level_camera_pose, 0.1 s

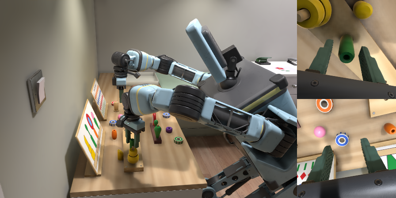R -131 477 1143, 0 100 1, 11 1 -99, 47. L -57 583 888, 0 100 -1, -69 0 72, 44. Base. Camera 647, 1 39 92, 100 -2 0
R467619536500600501511501401047 L486646472500600499431500572044 B500500500

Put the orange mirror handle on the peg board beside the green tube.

R466622531 L486635472
